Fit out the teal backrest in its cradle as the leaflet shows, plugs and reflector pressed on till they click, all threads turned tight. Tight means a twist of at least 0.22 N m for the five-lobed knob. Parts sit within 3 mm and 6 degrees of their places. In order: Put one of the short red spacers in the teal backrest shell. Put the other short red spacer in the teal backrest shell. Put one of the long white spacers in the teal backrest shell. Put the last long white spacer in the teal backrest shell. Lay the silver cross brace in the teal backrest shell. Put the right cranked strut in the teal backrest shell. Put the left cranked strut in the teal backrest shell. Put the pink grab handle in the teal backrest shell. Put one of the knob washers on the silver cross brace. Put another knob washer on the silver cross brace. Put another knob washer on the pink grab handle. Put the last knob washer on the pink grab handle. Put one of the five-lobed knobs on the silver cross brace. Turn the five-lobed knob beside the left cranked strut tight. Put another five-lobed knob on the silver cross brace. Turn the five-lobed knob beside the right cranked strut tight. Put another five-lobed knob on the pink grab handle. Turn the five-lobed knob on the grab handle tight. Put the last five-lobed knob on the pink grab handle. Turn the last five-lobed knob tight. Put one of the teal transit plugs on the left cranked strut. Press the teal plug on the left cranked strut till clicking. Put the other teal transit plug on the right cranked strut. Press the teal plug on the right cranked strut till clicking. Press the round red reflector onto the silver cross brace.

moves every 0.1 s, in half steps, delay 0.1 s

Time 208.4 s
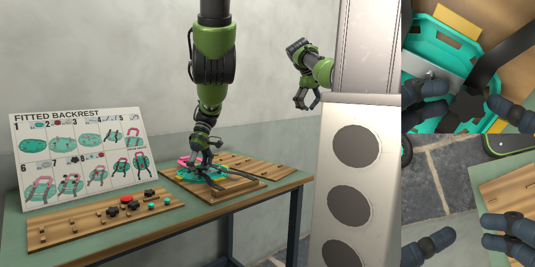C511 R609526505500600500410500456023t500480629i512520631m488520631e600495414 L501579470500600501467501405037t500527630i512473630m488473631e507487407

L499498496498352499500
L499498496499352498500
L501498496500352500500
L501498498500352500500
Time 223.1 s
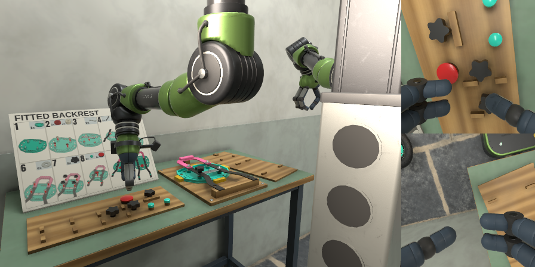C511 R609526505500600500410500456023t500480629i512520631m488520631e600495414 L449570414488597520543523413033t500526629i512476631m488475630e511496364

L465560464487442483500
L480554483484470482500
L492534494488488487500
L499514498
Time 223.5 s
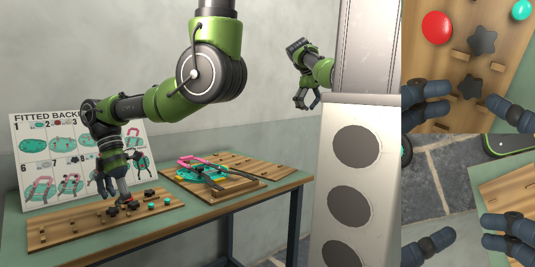C511 R609526505500600500410500456023t500480629i512520631m488520631e600495414 L443579408492599510571513431033t500526629i512476631m488475630e503496370

hold
hold
hold
hold
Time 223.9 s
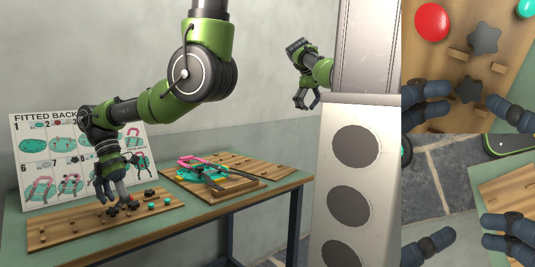C511 R609526505500600500410500456023t500480629i512520631m488520631e600495414 L443580408493599508572511431033t500526629i512476631m488475630e502496370

hold
L500500500
L500500500
hold
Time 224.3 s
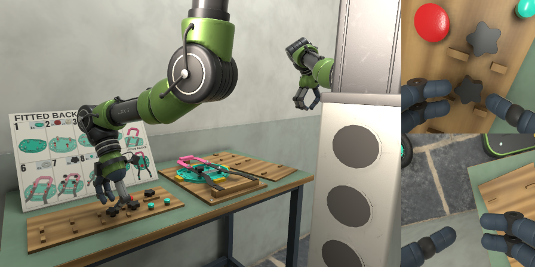C511 R609526505500600500410500456023t500480629i512520631m488520631e600495414 L443580408493599508572510431033t500526629i512476631m488475630e502496370

hold
L501502498501502502500
L501506496499502504500
L503514495496502501500
L501522496493500496500
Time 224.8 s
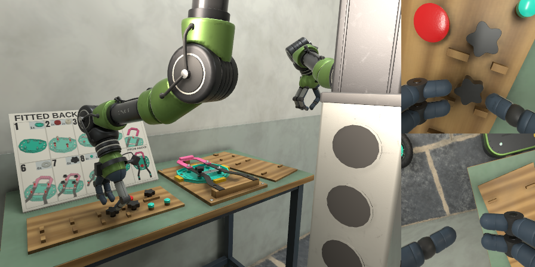C511 R609526505500600500410500456023t500480629i512520631m488520631e600495414 L443581408492599508571511430033t500526629i512476631m488475630e502496370

L501526498488498489500
L499528498487498485500
L500518500490498486500
hold
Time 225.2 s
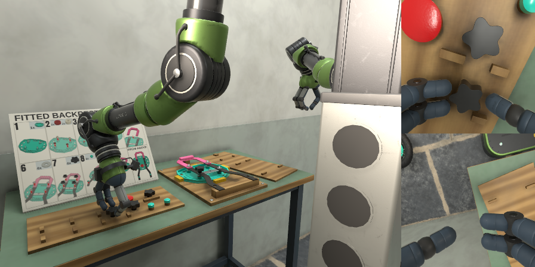C511 R609526505500600500410500456023t500480629i512520631m488520631e600495414 L443586408499600501572501431033t500526629i512476631m488475630e496496375

hold
Lt500496500i500504500m500504500
Lt500495500i500505500m500505500
Lt500495500i500505500m500505500
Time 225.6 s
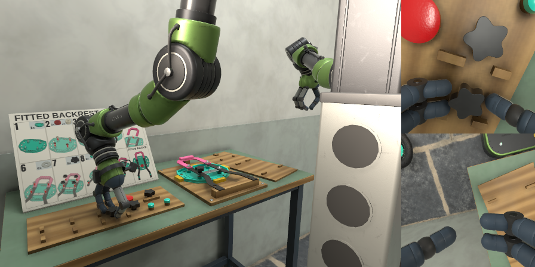C511 R609526505500600500410500456023t500480629i512520631m488520631e600495414 L443586408501600500572500431029t500524629i512477631m488477630e495495375

Lt500495500i500505500m500505500
Lt500495500i500505500m500505500
Lt500501500i500505500m500505500
Lt500501500i500501500m500505500
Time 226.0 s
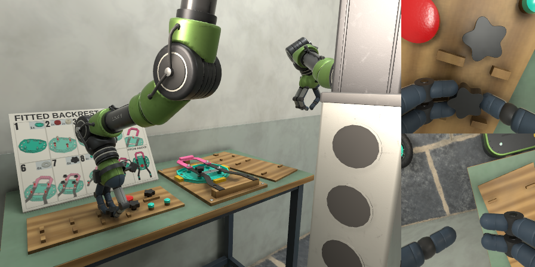C511 R609526505500600500410500456023t500480629i512520631m488520631e600495414 L443586408500600500572500431020t500520630i512483631m488483631e495495375

Lt500497498i500501499m500501499
L501500498t500492497i500502499m500501499
Lt500490496i500504498m500503498
Li500505497m500505497
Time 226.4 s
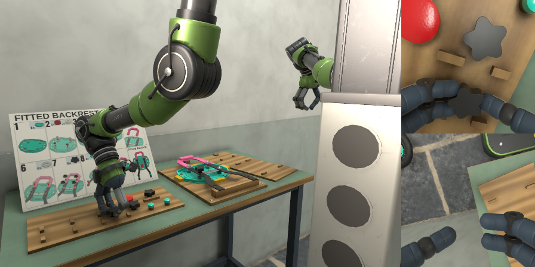C511 R609526505500600500410500456023t500480629i512520631m488520631e600495414 L443586408501600500572500431018t500518629i512483631m488483631e495495375

L500498500i500506497m500506497
L500496500t500494497
hold
L501496498
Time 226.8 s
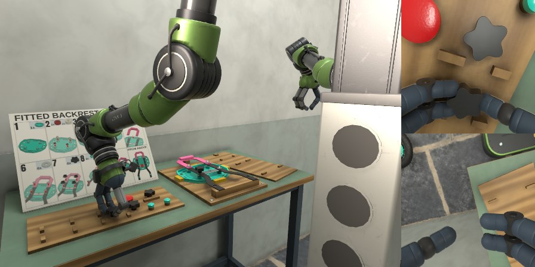C511 R609526505500600500410500456023t500480629i512520631m488520631e600495414 L443586408500600500572500431017t500517629i512483630m488483631e495495375

hold
hold
hold
L504466499513502515500
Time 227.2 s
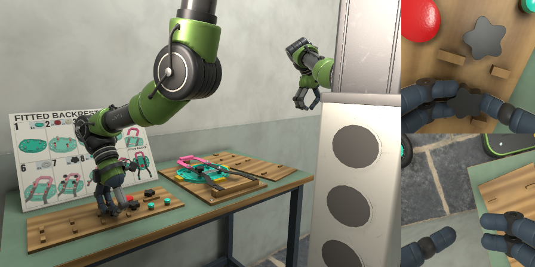C511 R609526505500600500410500456023t500480629i512520631m488520631e600495414 L443586407500600500572500431017t500517629i512483630m488483631e495495375

L509432502524500531500
L533406522532480537500
L560404547530454531500
L586430579521426508500
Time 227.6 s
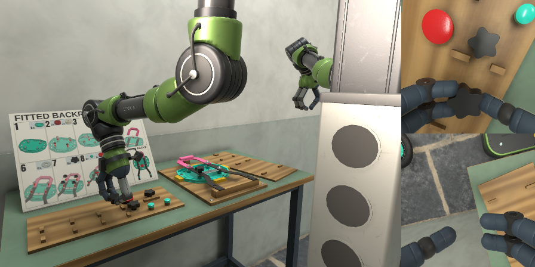C511 R609526504500600500410501456023t500480629i512520631m488520631e600495414 L446573411483598513576522439017t500517629i512483630m488483631e511497364

L602462601508410485500
L608488614493410462500
L611498618482418453500
L613500617486420460500
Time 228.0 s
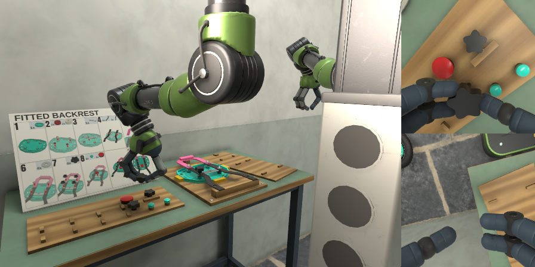C511 R609526505500600500410500456023t500480629i512520631m488520631e600495414 L463569428490599505598511484017t500517629i512483630m488483631e509497365

L617498616493416475500
L623498614499412490500
L625496614503408495500
L625498614503408497500
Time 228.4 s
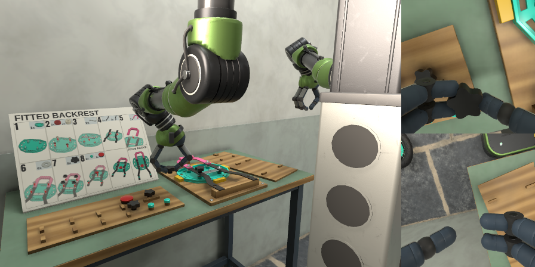C511 R609526505500600500410500456023t500480629i512520631m488520631e600495414 L483569448498600499595502532017t500517629i512483630m488483631e507497368

L621498615503408497500
L619500615503408497500
L617500614504408499500
L613498609504412499500
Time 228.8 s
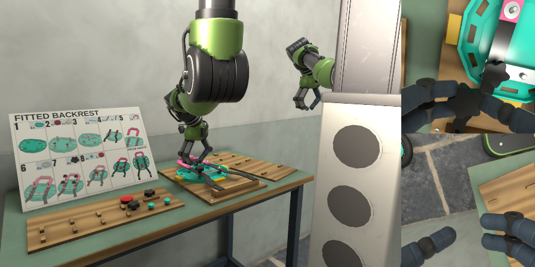C511 R609526505500600500410500456023t500480629i512520631m488520631e600495414 L502569467499600498566502575017t500517629i512483630m488483631e507497371

L606498600504420499500
L589500582504436499500
L568504561504454499500
L540506536504472499500
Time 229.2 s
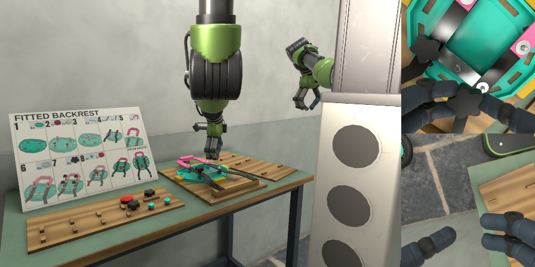C511 R609526505500600500410500456023t500480629i512520631m488520631e600495414 L517569482500600499531501595017t500517629i512483630m488483631e508496381

hold
hold
hold
hold
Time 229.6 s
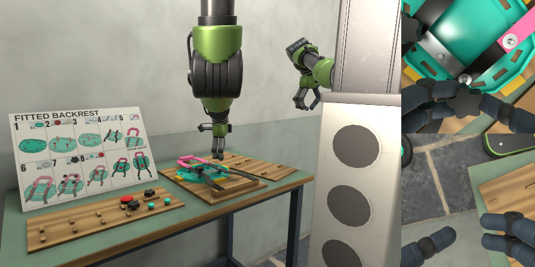C511 R609526505500600500410500456023t500480629i512520631m488520631e600495414 L520570484500600500525500597017t500517629i512483630m488483631e509495383

hold
L501498498
hold
R499508498e500510500 L501508498e500510500
R499520498e500522500 L499520498e500522500
R499530496e500532500 L499530496e500532500
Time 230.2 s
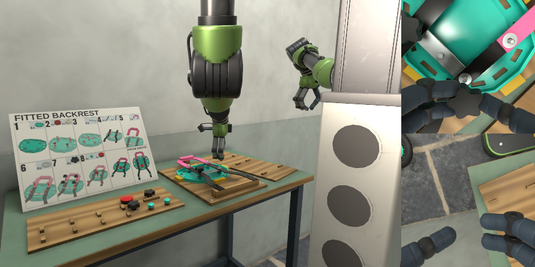C511 R609527505500600500410500456023t500480629i512520631m488520631e600497414 L520570484500600500525500597017t500517629i512483630m488483631e509496383

R501526496e500530500 L499526498e500530500
hold
R501504498
R499500498
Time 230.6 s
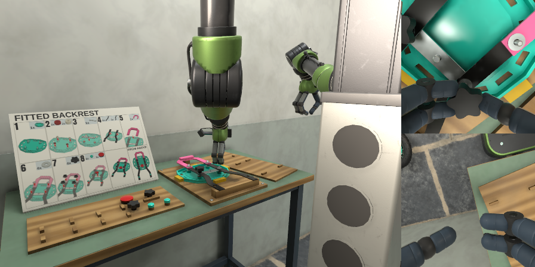C511 R609531505500600500410500456023t500480629i512520631m488520631e600501414 L520574484500600500525500597017t500517629i512483630m488483631e509500382

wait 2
L499500498
Lt500495498m500506496
L499502496
L498502494
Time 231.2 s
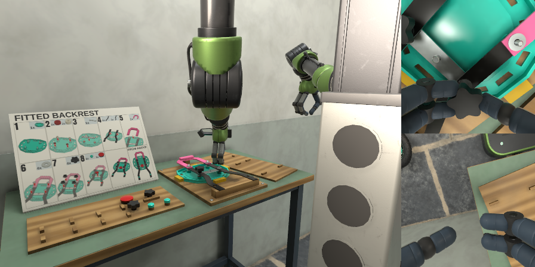C511 R609531505500600500410500456023t500480629i512520631m488520631e600500414 L520575484500600500525500597017t500518629i512483630m488483630e509500383

L498506494
L499508496
L499510496
L499510498
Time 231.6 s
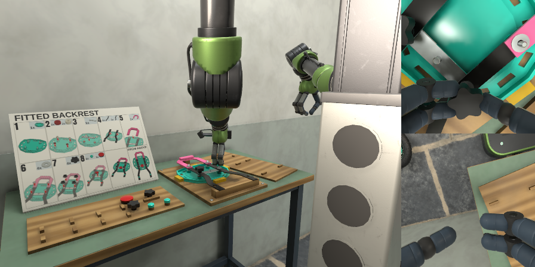C511 R609531505500600500410500456023t500480629i512520631m488520631e600500414 L520576483500600500525500597017t500518629i512483630m488483630e509500382

L499510498
L499510498
hold
L499498498
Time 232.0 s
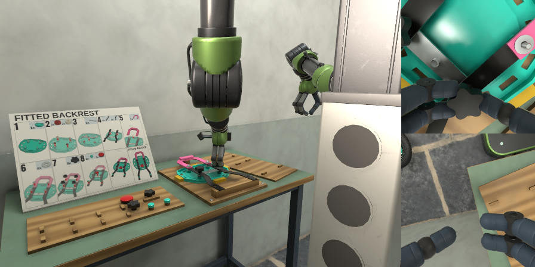C511 R609531505500600500410500456023t500480629i512520631m488520631e600500414 L519577483500600500525500597017t500517629i512483630m488483629e509500383

hold
hold
hold
Lm500505499
hold
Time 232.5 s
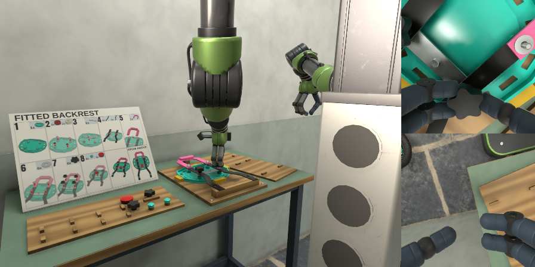C511 R609531505500600500410500456023t500480629i512520631m488520631e600500414 L519577483500600500525500597017t500518629i512483630m488483630e509500383

L501500498500502500500t500493497m500506498
L501500498500530500500t500491495i500508496m500508496
L501500498500564500500
L501500498500596500500
L503500495500618500500
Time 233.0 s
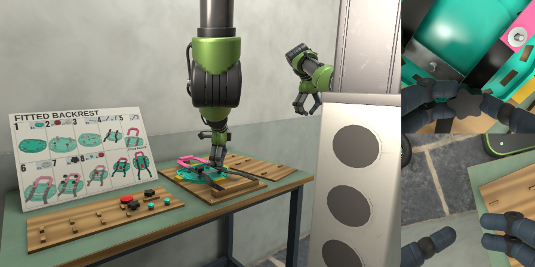C511 R609531505500600500410500456023t500480629i512520631m488520631e600500414 L520577483500600500551501586016t500517629i512484630m488484630e508500385

L503500495500634500500
L503500495499644498500
L501500496499650498500
L501500496499650498500
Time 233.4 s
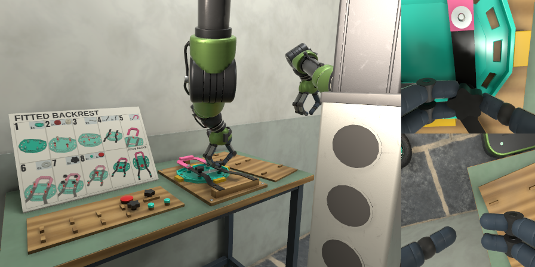C511 R609531505500600500410500456023t500480629i512520631m488520631e600500414 L520578483499600500597501524016t500517628i512484630m488484630e507497396

L501500496499650498500
L501500496499648498500
L499498496499648498500
L499498496498648501500
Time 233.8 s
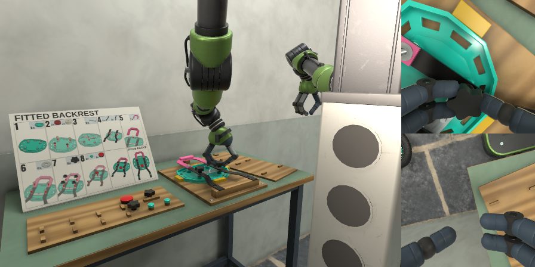C511 R609531505500600500410500456023t500480629i512520631m488520631e600500414 L520578483500600501581500441016t500517628i512484630m488484630e507490412

L499498496498648501500
L499498496499648502500
L497498497501650502500
L498500499501650502500
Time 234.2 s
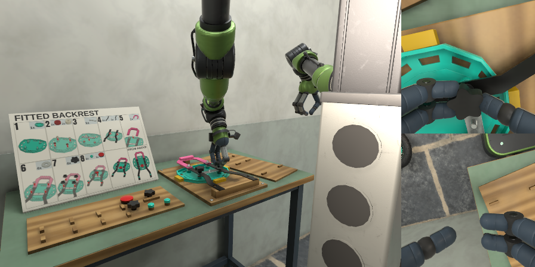C511 R609531505500600500410500456023t500480629i512520631m488520631e600500414 L519578482501600501509501400016t500517628i512484630m488484630e512483422

L498500499501650502500
L498500499501650502500
L498500499501650502500
L498500501501650504500
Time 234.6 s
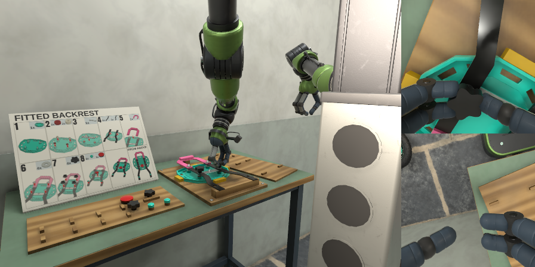C511 R609531505500600500410500456023t500480629i512520631m488520631e600500414 L519578482502600500430501428016t500517628i512484630m488484629e517486417

L500500500503650503500
L500500500503650503500
L500500500502650501500
L500500500502650501500
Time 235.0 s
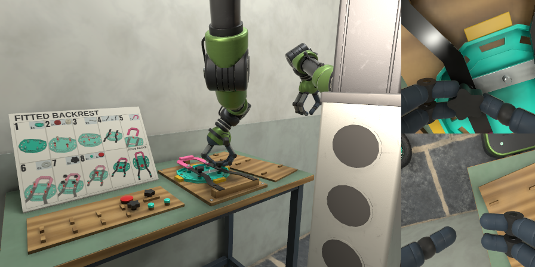C511 R609531505500600500410500456023t500480629i512520631m488520631e600500414 L519578483501600498401501516016t500517628i512484630m488484629e517494403

L500500500504650501500
L502500499504650501500
L502500499504648499500
L502500499504636499500
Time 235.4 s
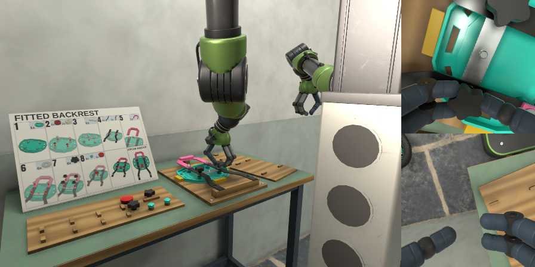C511 R609531505500600500410500456023t500480629i512520631m488520631e600500414 L519578483500600498439502579016t500518628i512484630m488484629e512499389

L502500499506622498500
L502500499506598498500t500494498i500504499m500504499
L502500499506560500500t500499500i500501500m500501500
L502500499504526499500t500501500i500499500m500499500
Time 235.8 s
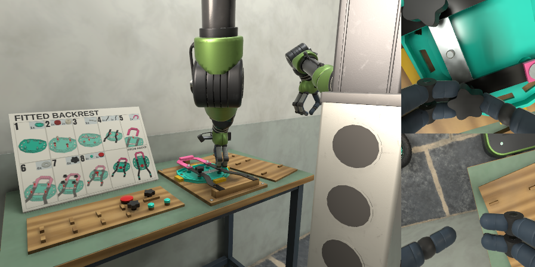C511 R609531505500600500410500456023t500480629i512520631m488520631e600500414 L519578483500600499495501600017t500518629i512484630m488484630e510500383

L500500500504502499500t500503500i500498500m500498500
L500500500502480499500t500504500i500496500m500496500
L499500498502450499500t500506500i500493500m500493500
L501498498502420499500t500507500i500490500m500490500
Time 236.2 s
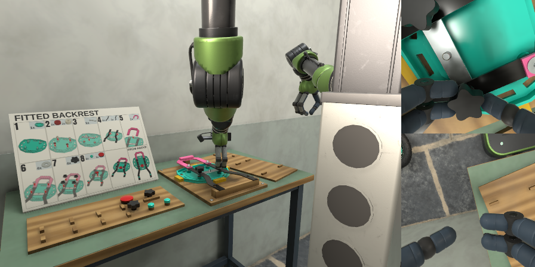C511 R609531505500600500410500456023t500480629i512520631m488520631e600500414 L519578483500600499482501598028t500524629i512478630m488478630e510500383

L501496498502394499500i500491500m500494500
L500496500502374501500i500496501m500497501
L500496500501362502500t500501501i500500501
L499498502501354502500
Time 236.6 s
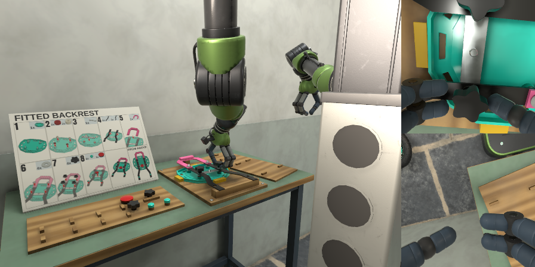C511 R609531505500600500410500456023t500480629i512520631m488520631e600500414 L519578483501600499429501570037t500528629i512472631m488474630e513499390

L498496501501352502500i500501500
L500496500501352502500
L499496498501352502500
L501498496500352500500
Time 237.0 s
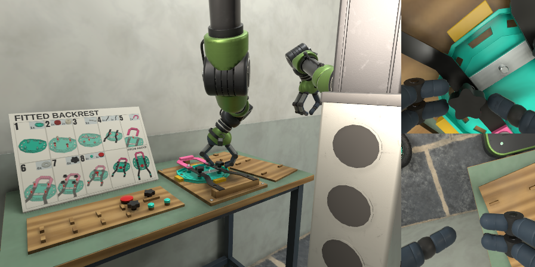C511 R609531505500600500410500456023t500480629i512520631m488520631e600500414 L519578483501600501400501492037t500528630i512473631m488474631e517493405

L499498496498352501500
L499498496498352501500
L499496496498352501500
L498496494499352498500
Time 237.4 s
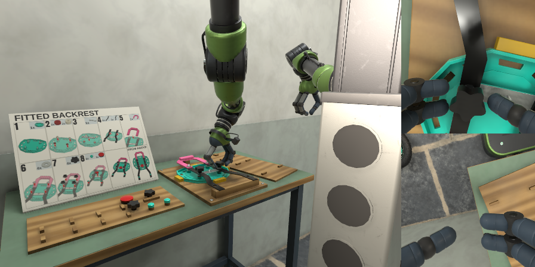C511 R609531505500600500410500456023t500480629i512520631m488520631e600500414 L519578483500600501441501419037t500528630i512473631m488474631e517485420

L499496496499352498500
L499498496499352498500
L499498496499352498500
L501498496499352498500
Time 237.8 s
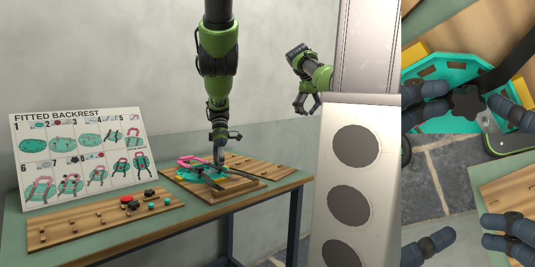C511 R609531505500600500410500456023t500480629i512520631m488520631e600500414 L519578483500600501523501403037t500528630i512473631m488474631e511483422

L501500496499352498500
L501498498499352498500
L501498498500352500500
L501498498500352500500
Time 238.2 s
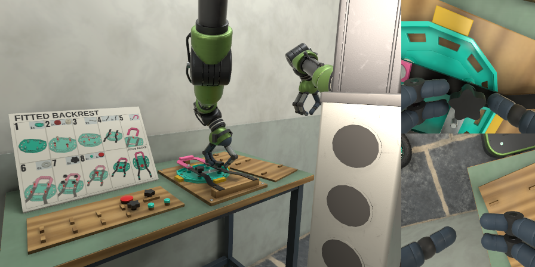C511 R609531505500600500410500456023t500480629i512520631m488520631e600500414 L520578483499600500593501464037t500528630i512473631m488474631e507491410

L501500496502352499500
L501500496502352499500
L499500496502352499500
L499498498502352499500
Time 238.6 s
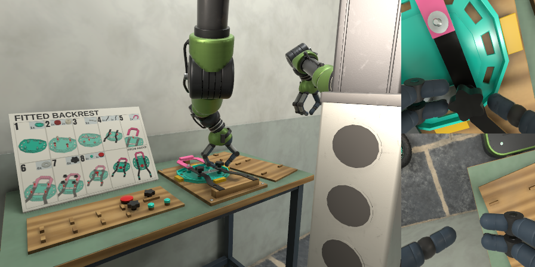C511 R609531505500600500410500456023t500480629i512520631m488520631e600500414 L519578483499600499593501537037t500528630i512473631m488474631e507498394

L500498500504360499500t500495500i500505500m500505500
L501498502504372501500
L502498501504386501500t500495500i500505500m500505500
L502498501504416501500t500500499i500505500m500505500
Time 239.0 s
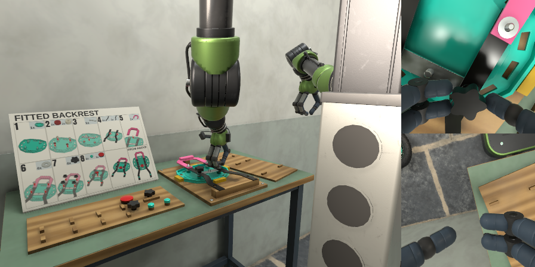C511 R609531505500600500410500456023t500480629i512520631m488520631e600500414 L519578483500600499540501591029t500524630i512477631m488478631e509500384

L502498499504452499500t500498499i500501500m500501500
L500498500t500494497i500503498m500503498
Lt500491496i500504497m500505497
Lt500494497i500503498m500504498
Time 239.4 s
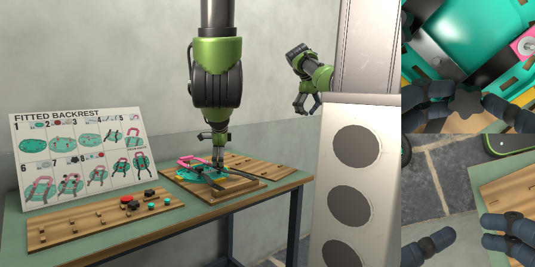C511 R609531505500600500410500456023t500480629i512520631m488520631e600500414 L519578483500600501520499598025t500522629i512480630m488480630e509500382

Li500503498m500504498
L501498496500510500500
L501498496498542501500t500494497i500505498m500505498
L501496496498574501500i500505499
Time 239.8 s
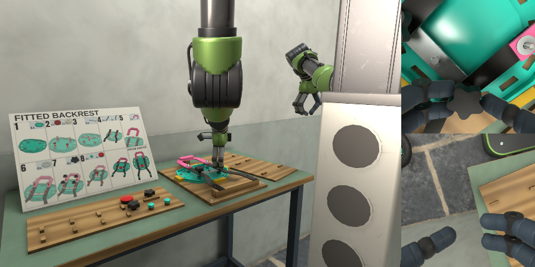C511 R609531505500600500410500456023t500480629i512520631m488520631e600500414 L520578483500600500527500596024t500521628i512480630m488480630e509500383

L499496496498602501500
L499496496500620500500t500492497i500506498m500504499
L499496496501634498500t500491496i500507497m500505498
L499498498501644498500m500504499
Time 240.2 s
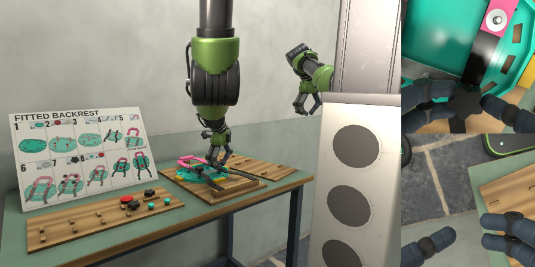C511 R609531505500600500410500456023t500480629i512520631m488520631e600500414 L520578483498600499579502562021t500520628i512481630m488483629e508499389

L499496498499650496500t500490496i500508497m500504499
L499496498499652496500
L499496498499652496500
L499496498499650498500i500509497
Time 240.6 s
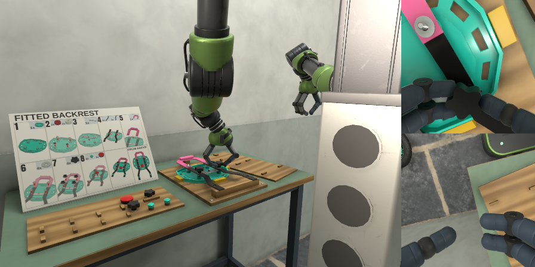C511 R609531505500600500410500456023t500480629i512520631m488520631e600500414 L520578483499600501598501480020t500519628i512481630m488484629e506494404

L499496496498650499500
L499496496498650499500
L499496496496652501500
L499496498496652501500
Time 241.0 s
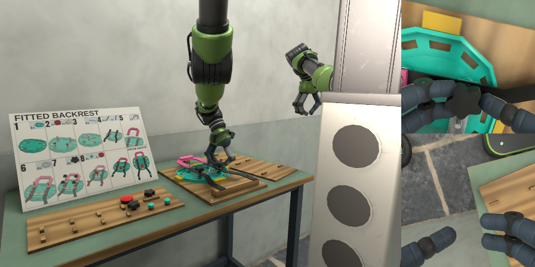C511 R609531505500600500410500456023t500480629i512520631m488520631e600500414 L519578483500600502549501413020t500519628i512481630m488484629e509486418

L499496498496652501500
L499496496496650501500
L499496496499650502500t500492496i500508496m500506498
L499496496499650502500
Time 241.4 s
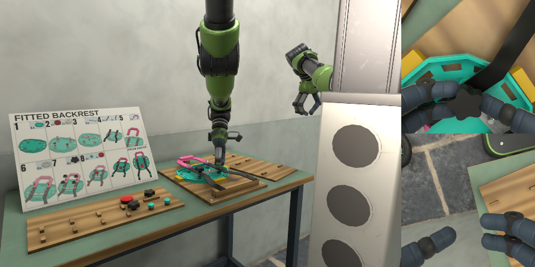C511 R609531505500600500410500456023t500480629i512520631m488520631e600500414 L519578483501600501465501406017t500518628i512483630m488483629e515483422

L499496496499650502500
L499496496499652502500t500491496
L499498498501652502500
L499498498501652502500
